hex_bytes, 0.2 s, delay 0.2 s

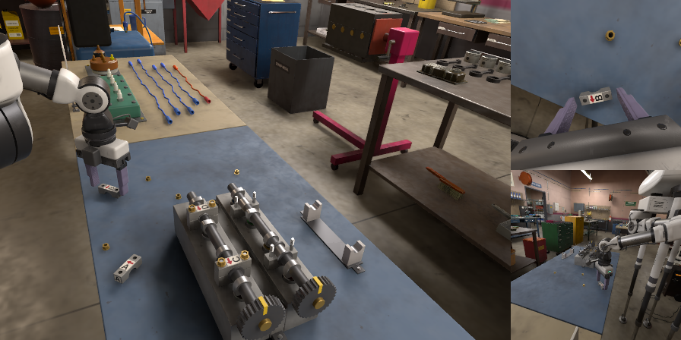R -318 503 716, 0 100 0, 93 0 -36, 74. Base. Camera 530, 3 52 85, 100 -6 0

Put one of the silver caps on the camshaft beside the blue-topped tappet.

802801806800800800B1E800800800
